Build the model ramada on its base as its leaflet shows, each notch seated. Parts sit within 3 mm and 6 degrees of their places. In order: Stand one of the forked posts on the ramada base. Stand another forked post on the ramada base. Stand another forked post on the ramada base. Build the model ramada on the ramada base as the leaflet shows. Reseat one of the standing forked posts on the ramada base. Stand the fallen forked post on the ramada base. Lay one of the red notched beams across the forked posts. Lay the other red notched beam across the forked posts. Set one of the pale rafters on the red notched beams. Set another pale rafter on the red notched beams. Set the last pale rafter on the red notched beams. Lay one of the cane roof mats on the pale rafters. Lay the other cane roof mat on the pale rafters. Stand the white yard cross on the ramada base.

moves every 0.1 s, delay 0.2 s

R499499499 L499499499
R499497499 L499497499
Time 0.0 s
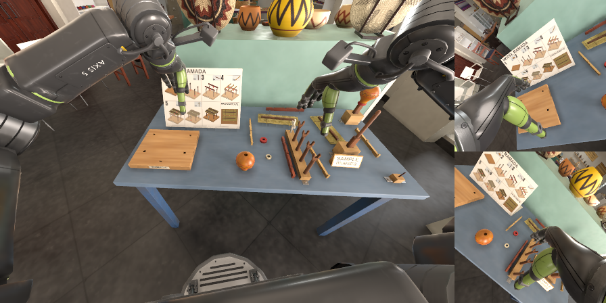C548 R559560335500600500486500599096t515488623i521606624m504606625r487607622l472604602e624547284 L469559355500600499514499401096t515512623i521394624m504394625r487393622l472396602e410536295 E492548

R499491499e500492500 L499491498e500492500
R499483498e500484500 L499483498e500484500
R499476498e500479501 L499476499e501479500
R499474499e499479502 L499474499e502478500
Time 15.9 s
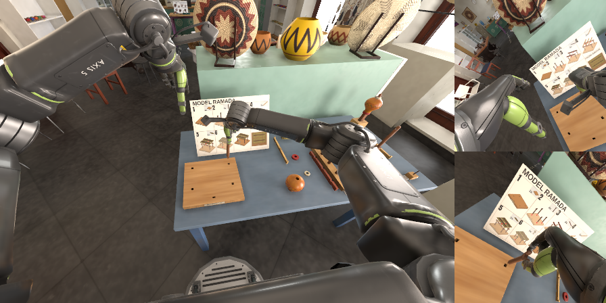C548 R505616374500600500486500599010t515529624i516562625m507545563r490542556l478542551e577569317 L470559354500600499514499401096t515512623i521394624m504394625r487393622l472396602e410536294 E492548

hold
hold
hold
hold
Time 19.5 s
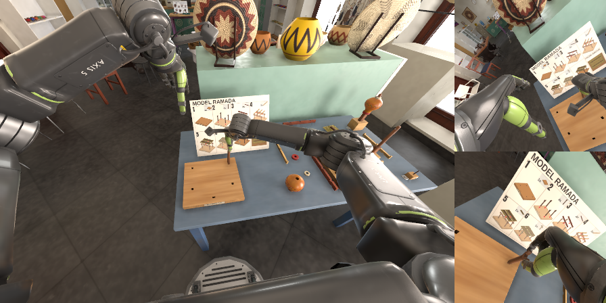C548 R506627374500600499483501599009t516529624i516562625m507545563r490543556l479540553e578574316 L470559354500600499514499401096t515512623i521394624m504394625r487393622l472396602e410536295 E492548

hold
R500503499
R500506499
R500506498
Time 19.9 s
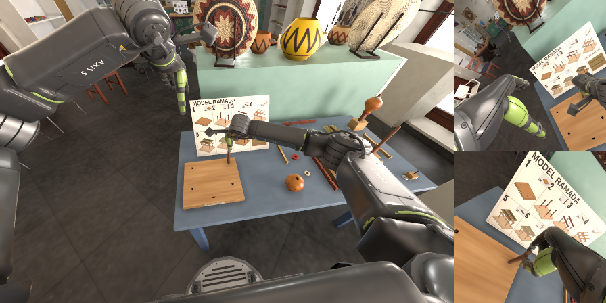C548 R506628374500600499483501599009t516529624i516562625m507545563r490543556l479540553e578574316 L470559354500600499514499401096t515512623i521394624m504394625r487393622l472396602e410536295 E492548

R500504499
R500502499
hold
hold
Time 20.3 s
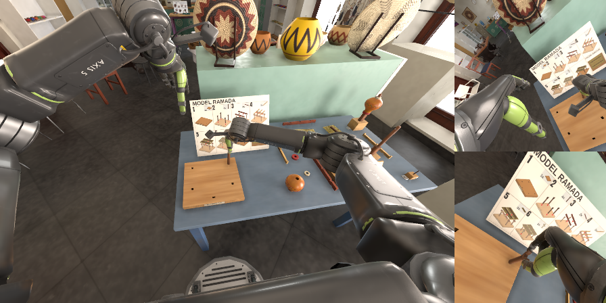C548 R506631374500600499483501599009t516529624i516562625m507545563r490543556l479540553e578575315 L470559354500600499514499401096t515512623i521394624m504394625r487393622l472396602e410536295 E492548

Rt501509498i501491498l500499501
R500498499t500501500i500499500l500500501
Rt500498500i500502500l500501500
Rt500496500i500504500l500501500
Rt500490499i500511499m500500502r500499502l501500501
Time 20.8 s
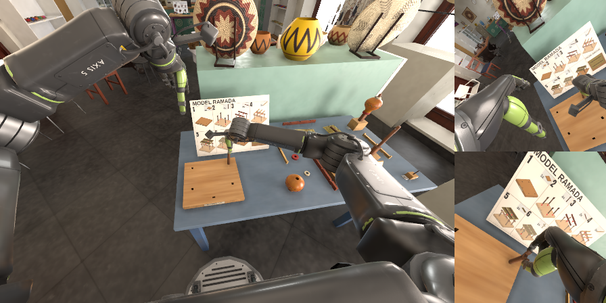C548 R506631374500600499483501599011t516528624i515563626m507545563r490543556l479539553e578575316 L470559354500600499514499401096t515512623i521394624m504394625r487393622l472396602e410536295 E492548

Ri500511500m500497504r500498504l500500503
Rt499495500i500507500m500498508r500499503l500500503
Rt499500500m500499507r500499506l500500503
Rm500501506
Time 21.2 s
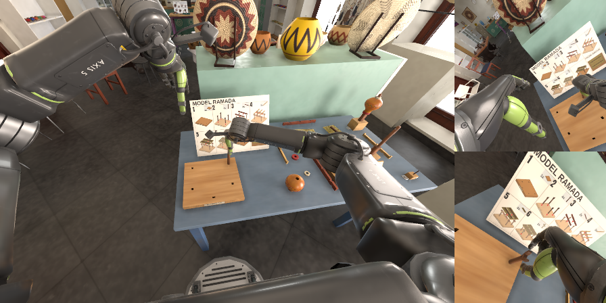C548 R506631374500600499483501599023t516520624i515572625m507544565r490542558l478540554e578575315 L470559354500600499514499401096t515512623i521394624m504394625r487393622l472396602e410536295 E492548

Rm499501504r500499505l501500502
Rr500500502
R500498499r500500502l500500502
R500494499l500500501
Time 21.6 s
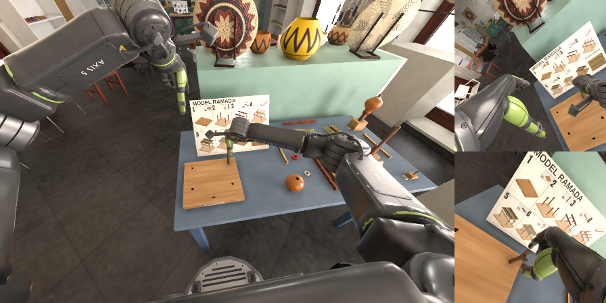C548 R506631374500600499483501599024t515520624i515574626m506543573r490540565l478540558e578575315 L470559354500600499514499401096t515512623i521394624m504394625r487393622l472396602e410536295 E492548

R500487499
R505480498500501500500l501499501
R515477497500504499500
R529478496500509499500
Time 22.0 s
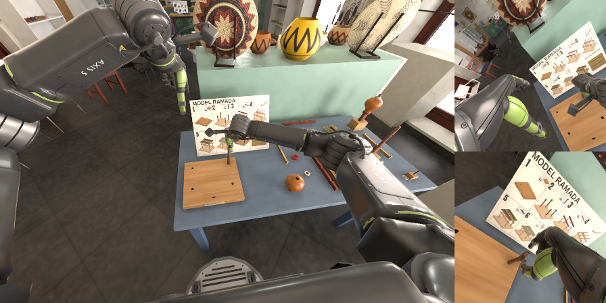C548 R506628374500600499483501599024t515520624i515574626m506543574r490540566l478540559e578574316 L470559354500600499514499401096t515512623i521394624m504394625r487393622l472396602e410536295 E492548

R542483494500513500500
R549489493500516500500
R551492493500518500500
R550494493500518500500
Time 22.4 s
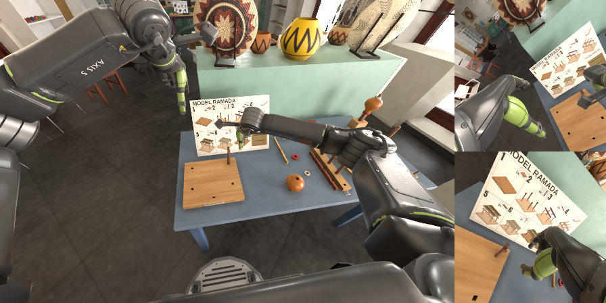C548 R521619372500600499499501600024t515520624i515574626m506543574r490540566l479539560e587570314 L470559354500600499514499401096t515512623i521394624m504394625r487393622l472396602e410536295 E492548

R551495493500517500500
R550495493500517500500
R551495493500518499500
R551496493499518499500
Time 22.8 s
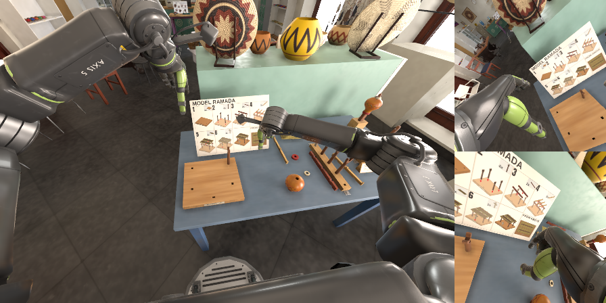C548 R543617369500600500526500597024t515520624i515574626m506543574r490540566l479539560e600568307 L470559354500600499514499401096t515512623i521394624m504394625r487393622l472396602e410536295 E492548

R550496493499517500500
R549496493500517500500
R550495493500517499500
R550495493500517499500
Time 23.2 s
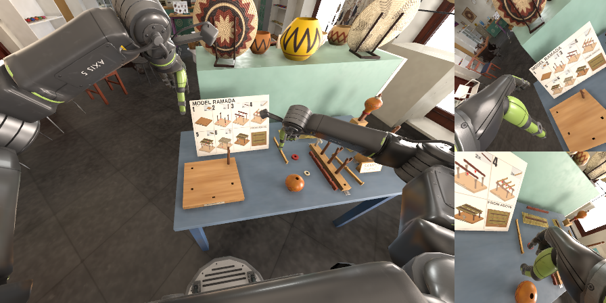C548 R565615367499600499550501586024t515520624i515574626m506543574r490540566l479539560e611566298 L470559354500600499514499401096t515512623i521394624m504394625r487393622l472396602e410536295 E492548

R550495493500517499500
R550495493500518499500
R550495493500518500500
R549495493500517500500
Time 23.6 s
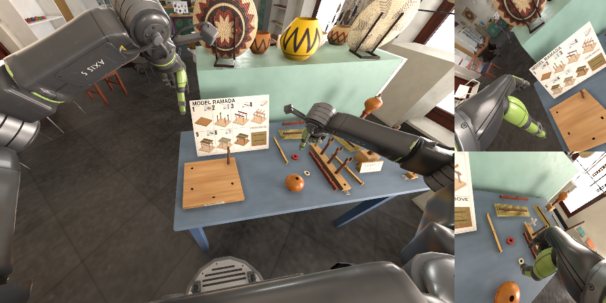C548 R588614364500600500571500570024t515520624i515574626m506543574r490540566l479539560e619563289 L470559355500600499514499401096t515512623i521394624m504394625r487393622l472396602e410536295 E492548

R550495493500517499500
R550496493500517499500
R549497493500517500500
R549499493501518500500
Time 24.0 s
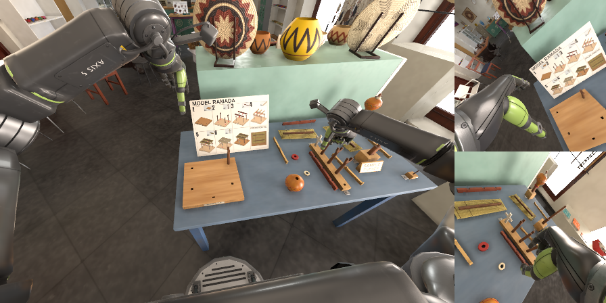C548 R611612361500600500587500549024t515520624i515574626m506543574r490540566l479539560e624561282 L469559355500600499514499401096t515512623i521394624m504394625r487393622l472396602e409536295 E492548

R550501493501518499500
R543505493500515499500
R532509494500511499500
R520510496500507499500
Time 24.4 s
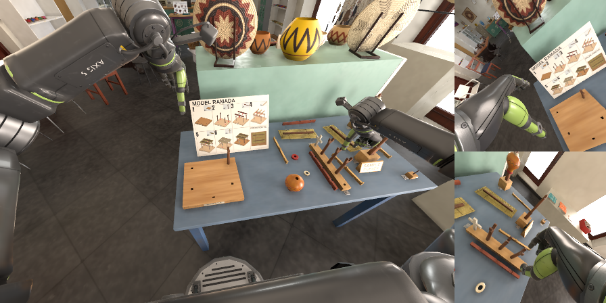C548 R633613359500600500597500524024t515520624i515574626m506543574r490540566l479539560e626560278 L469559355500600499514499401096t515512623i521394624m504394625r487393622l472396602e409536295 E492548

R509508498
R501504499
hold
hold
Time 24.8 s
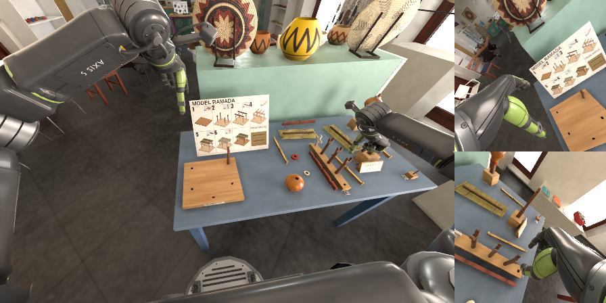C548 R640617357500600500599500515024t515520624i515574626m506543574r490540566l479539560e626561278 L469559355500600499514499401096t515512623i521394624m504394625r487393622l472396602e409536295 E492548

hold
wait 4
R498498499
hold
hold
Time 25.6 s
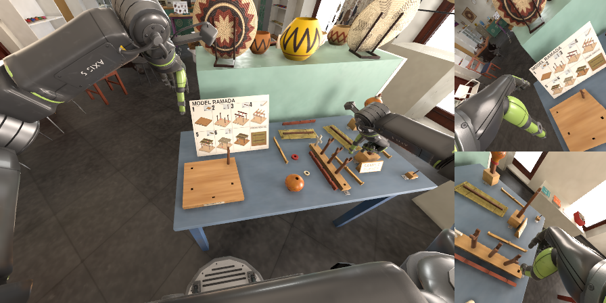C548 R640618357501600500599499515024t515520624i515574626m506543574r490540566l479539560e626561278 L469559355500600499514499401096t515512623i521394624m504394625r487393622l472396602e409536295 E492548

hold
R498509499500501500500t500502500i500496499l500500499
R498521500t500508499i500491498m500500498r500500498l500501498
R499526500500501500500t500503500i500496499m501500500r500500499l500501500
R499523499t500499501i500502501m500500501r500500501l500500501
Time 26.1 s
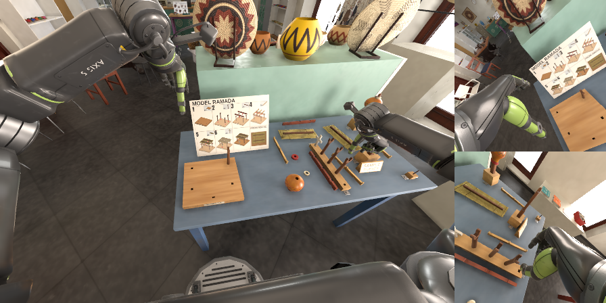C548 R640619358501600500599499515024t515520624i516574625m506543574r490540566l479539560e626562278 L469559355500600499514499401096t515512623i521394624m504394625r487393622l472396602e409536295 E492548

R499516499t500496501r500500501
R499508498i499503501
hold
R499499499
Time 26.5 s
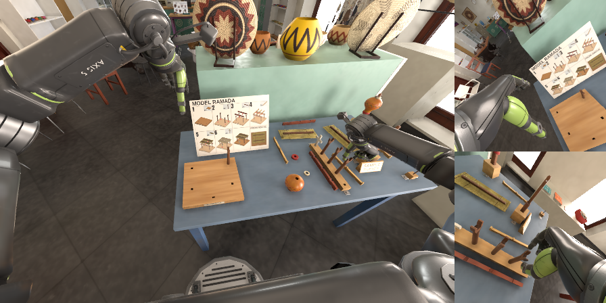C548 R640630358501600500599500514021t515522624i516572626m506543574r490540566l478539560e625565280 L469559355500600499514499401096t515512623i521394624m504394625r487393622l472396602e409536295 E492548

R499499499500501500500
hold
R499498499
hold
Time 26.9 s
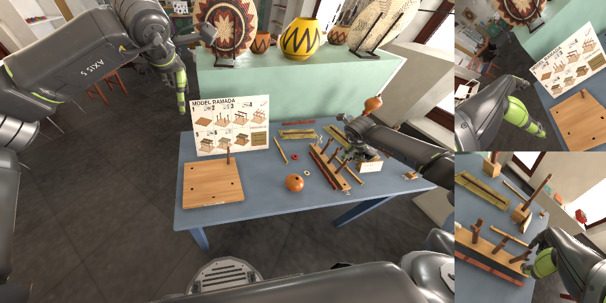C548 R640630358501600500599499514022t515521624i515573626m506543574r490540566l478539560e624565280 L469559355500600499514499401096t515512623i521394624m504394625r487393622l472396602e409536295 E492548

hold
Rt500506500i500493500
hold
Rt500506500i500493500
Rt500505500i501493500
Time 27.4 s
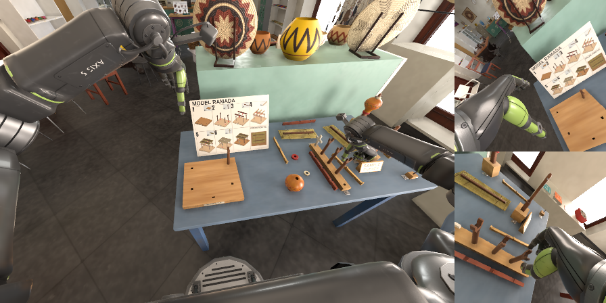C548 R640630358500600500599500513018t515523625i515570626m506543574r490540566l478539560e624565280 L469559355500600499514499401096t515512623i521394624m504394625r487393622l472396602e409536295 E492548

Rt500504500i501493500
Rt500504500i501493500
Rt500504499i500494498l500500499
Rt501511497i501489496m500500497r500500497l501500498
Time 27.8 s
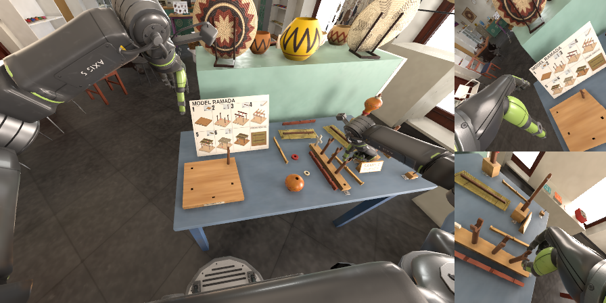C548 R640630358500600500599500513011t515528625i516564626m506543574r490540566l478539560e624565280 L469559355500600499514499401096t515512623i521394624m504394625r487393622l472396602e409536295 E492548

Rt501518494i502483493l501500497
Rt502519494m500500497r500500497
R499496499t502519494i503483494m500500497r500500497l501500497
R499492499m500500497r500500497
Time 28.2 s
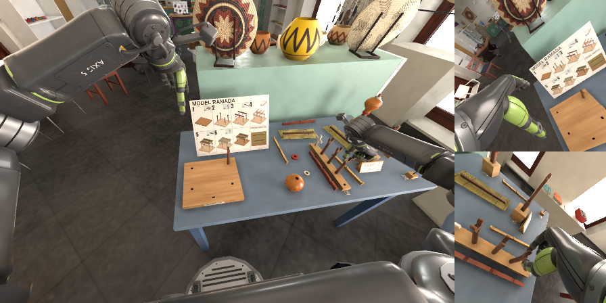C548 R640630358500600500599500513009t515528624i515562625m506544572r490540564l479539558e624565280 L469559355500600499514499401096t515512623i521394624m504394625r487393622l472396602e409536295 E492548

R499486499t501518495i503482494m500500497r500500497l501501498
R499482499m500500497r500500497l500500498 L499498498
R499475499500498500500 L499497499
R497467498500496500500m500500497r500501497l500500498 L499497499
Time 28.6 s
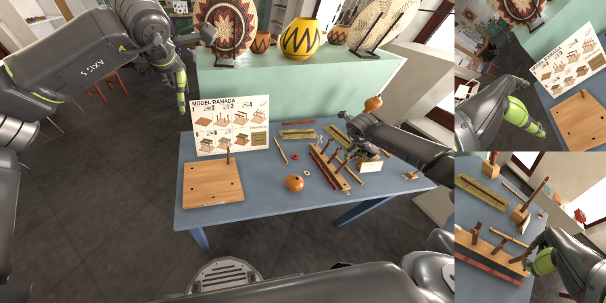C548 R640627358501600500599499513009t515529624i515562626m506544569r490540560l479540555e625564280 L469559355500600499514499401096t515512623i521394624m504394625r487393622l472396602e409536295 E492548

R492459498500493500500 L499497498
R485453497500489500500m500500497l500501498 L499496498
R475453496500487500500 L498496498
R464460494500487500500m500501498r499501499l500501499 L498496499
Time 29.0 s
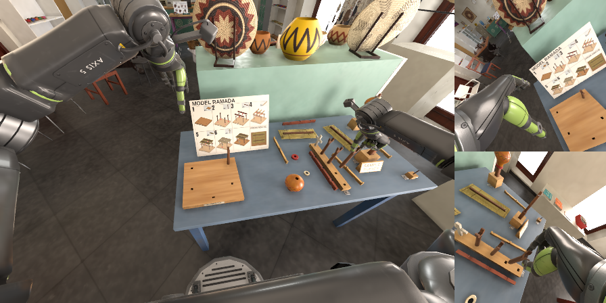C548 R637612358501600500598499522009t515529624i515562626m506544565r490541557l479540552e626560277 L469558355500600499514499401096t515512623i521394624m504394625r487393622l472396602e409536295 E492548

R456471494500487500500 L499496499
R450483494500487500500 L500496499
R446492493500487500500r500502499l500501499 L499496499
R445498492499488501500 L499496499
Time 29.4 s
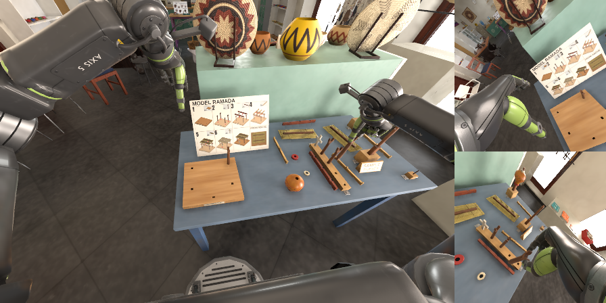C548 R621597356501600501591499541010t515529624i515562626m506545563r490542557l478541551e628557275 L469557355500600499514499401096t515512623i521394624m504394625r487393622l472396602e410535295 E492548

R445502492499488501500 L499496498
R445504493500487500500e491501517 L499496498
R446504493500487500500e489502519 L499496498
R445503493500487501500 L499496499
